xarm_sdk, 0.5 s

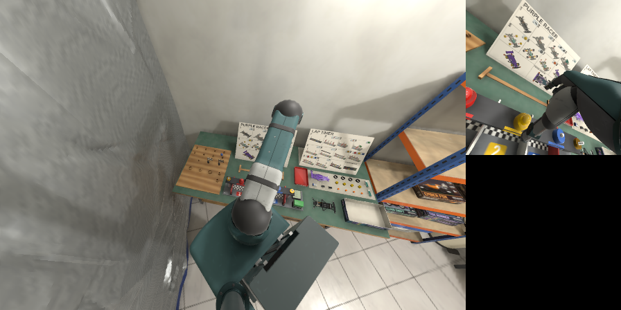R 229 -316 176, 7 -11 -99, 41 -90 13, 72, tips 15 -12 123, 16 106 124, 6 44 74. Base. Camera -4 125 1053, 45 -38 -81, -65 -76 0
arm.set_servo_cartesian([229.0, -316.1, 176.1, 172.7, -0.9, 24.6])
arm.set_gripper_position(635)
arm.move_thumb(15.4, -12.0, 122.9)
arm.move_index(15.8, 105.6, 123.7)
arm.move_middle(6.1, 43.9, 74.1)
base.move(0.0, 0.0, 0.0)

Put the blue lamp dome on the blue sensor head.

arm.set_servo_cartesian([279.1, -299.8, 194.3, 173.8, -2.9, 30.1])
arm.set_gripper_position(351)
arm.move_thumb(15.0, 10.2, 124.5)
arm.move_index(14.9, 81.6, 125.4)
arm.move_middle(6.1, 43.8, 74.1)
